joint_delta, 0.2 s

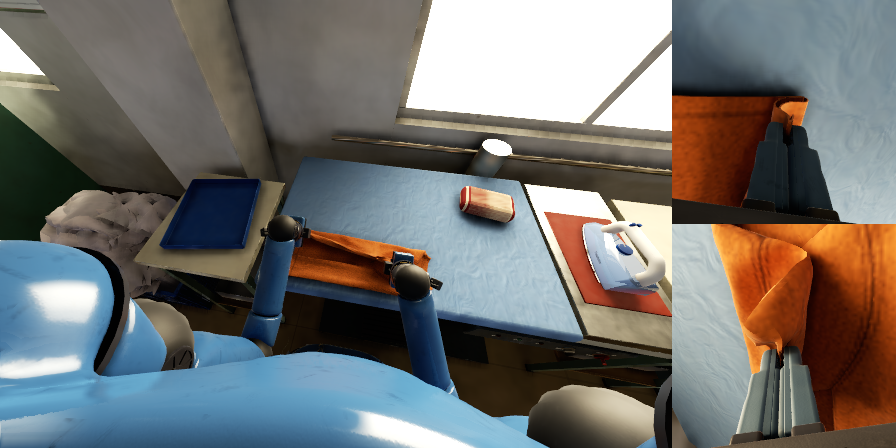R joints -23 -13 134 -13 -88 -71, 436 -120 892, 58 1 -81, -81 0 -58, 4. L joints -1 -2 121 0 -89 -89, 513 208 865, 51 0 -86, 86 0 51, 5. Torso joints 637. Base. Head 10 55. Camera 101 13 1552, 56 10 -82, 18 -98 0

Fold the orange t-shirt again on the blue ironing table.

R496481485498533512502 L497480501495538501502 B500500500
